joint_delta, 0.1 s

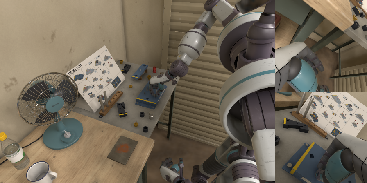R joints -55 103 16 138 0 -53 104, 425 -342 913, 10 0 -99, 99 -4 10, 0, tips 22 45 153, 25 70 156, 9 55 79. L joints -16 49 -39 125 36 -23 77, 221 25 778, -20 -90 -39, -87 -2 49, 40, tips 21 -27 153, 30 -88 155, 6 -88 154. Torso joints 559. Base. Camera 211 596 1695, 26 -74 -62, -95 -31 -4

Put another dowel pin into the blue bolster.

R507496495498499511490500t502505499i501495498m500500500 Lt499500500 B500500500
